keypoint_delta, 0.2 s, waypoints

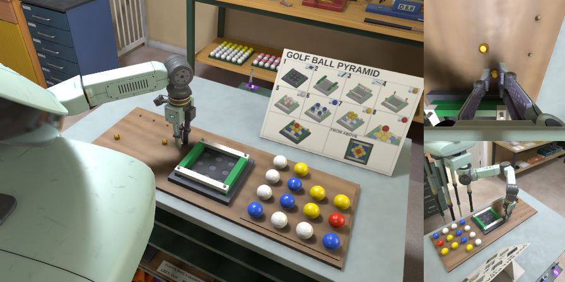R -73 671 802, 0 100 0, 46 0 89, 15. Base. Camera 703, 3 64 77, 100 -4 0

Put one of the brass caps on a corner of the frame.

R504483498506499514493499488 B499500500
